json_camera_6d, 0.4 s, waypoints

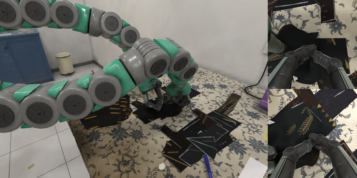R 195 65 672, 17 60 78, 99 -9 -14, 0, tips 0 1 143, 12 -1 146, -12 10 143. L 98 81 645, 32 91 27, -85 40 -34, 0, tips 0 -1 143, 12 2 145, -12 -9 145. Camera 1180, -1 -86 -52
{"right": {"position": [0.195, 0.065, 0.672], "rotation": [0.011, -0.797, 0.604, 0.986, -0.093, -0.141], "gripper": 0.000, "thumb": [0.000, 0.001, 0.143], "index": [0.012, -0.001, 0.146], "middle": [-0.012, 0.010, 0.143]}, "left": {"position": [0.098, 0.081, 0.645], "rotation": [0.413, 0.124, -0.902, -0.853, 0.399, -0.336], "gripper": 0.000, "thumb": [0.000, -0.001, 0.143], "index": [0.012, 0.002, 0.145], "middle": [-0.012, -0.009, 0.145]}}

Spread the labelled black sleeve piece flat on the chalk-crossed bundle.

{"right": {"position": [0.197, 0.068, 0.675], "rotation": [0.011, -0.797, 0.605, 0.986, -0.093, -0.141], "gripper": 0.000, "thumb": [0.000, 0.019, 0.132], "index": [0.012, -0.018, 0.136], "middle": [-0.012, 0.000, 0.139]}, "left": {"position": [0.098, 0.082, 0.646], "rotation": [0.414, 0.124, -0.902, -0.853, 0.399, -0.336], "gripper": 0.000, "thumb": [0.000, -0.019, 0.131], "index": [0.012, 0.018, 0.136], "middle": [-0.012, 0.004, 0.139]}}
